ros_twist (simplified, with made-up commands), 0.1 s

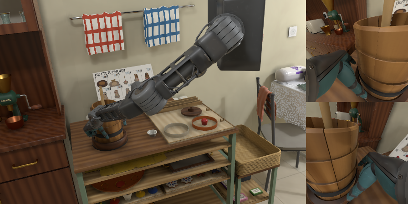R 640 -12 82, 6 44 -90, 99 -14 -1, 66, tips 14 -8 124, 15 102 125, 6 44 74, -10 41 65. L 667 147 82, -5 -40 -92, -99 14 0, 64, tips 13 7 124, 14 -101 125, 6 -43 73, -10 -40 65. Base. Camera -45 1188 749, 33 -86 -38, -94 -32 -8

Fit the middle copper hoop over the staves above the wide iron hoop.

right_twist: {linear: {x: -0.001, y: 0.001, z: 0.010}, angular: {x: 0.00, y: 0.00, z: 0.00}}
right_gripper: {position: 0.063}
right_thumb: {thumb_x: 0.010, thumb_y: 0.027, thumb_z: 0.001}
right_index: {index_x: 0.002, index_y: -0.020, index_z: -0.001}
right_middle: {middle_x: 0.000, middle_y: 0.000, middle_z: 0.000}
right_ring: {ring_x: 0.000, ring_y: 0.000, ring_z: 0.000}
left_twist: {linear: {x: -0.001, y: 0.001, z: 0.009}, angular: {x: 0.00, y: 0.00, z: 0.00}}
left_gripper: {position: 0.062}
left_thumb: {thumb_x: 0.002, thumb_y: -0.023, thumb_z: -0.002}
left_index: {index_x: 0.000, index_y: 0.025, index_z: -0.002}
left_middle: {middle_x: 0.000, middle_y: 0.000, middle_z: 0.000}
left_ring: {ring_x: 0.000, ring_y: 0.000, ring_z: 0.000}
cmd_vel: {linear: {x: 0.000, y: 0.000}, angular: {z: 0.00}}
